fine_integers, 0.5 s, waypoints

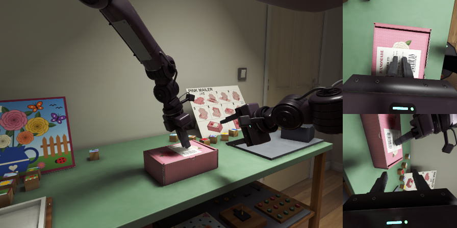R 354 -114 151, 91 2 -42, 42 1 91, 60. L 488 -42 91, 1 -35 -94, -100 -3 0, 10. Base. Camera -93 346 323, 85 -49 -17, -50 -86 -3
35353,-11445,15125,15053,15475,9853,6036,48818,-4206,9110,20612,-20024,3721,1029,0,0,0

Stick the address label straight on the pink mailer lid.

35272,-11385,15152,15049,15471,9858,6036,45244,-4325,8555,20601,-20018,3724,1029,-8,2,1
